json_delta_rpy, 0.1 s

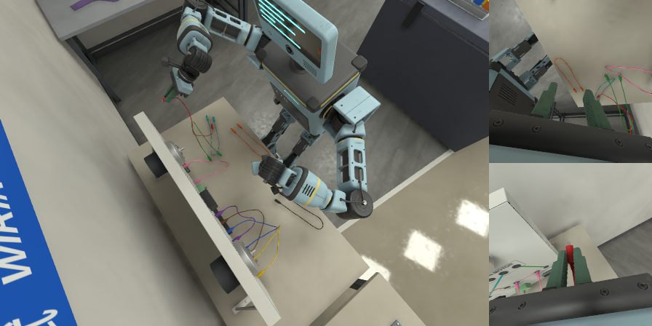R 563 -243 410, 71 -23 -67, -31 -95 1, 12. L 399 177 279, -23 -38 -90, 85 -52 1, 44. Base. Camera 657 403 1133, -22 -30 -93, -80 60 -1

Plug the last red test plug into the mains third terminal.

{"right": {"position": {"x": -0.3, "y": 7.3, "z": 15.7}, "rotation": {"roll": 0.0, "pitch": -0.4, "yaw": 3.9}, "grip": 0.00}, "left": {"position": {"x": 5.1, "y": -12.2, "z": 1.4}, "rotation": {"roll": -2.2, "pitch": 1.1, "yaw": 2.4}}}
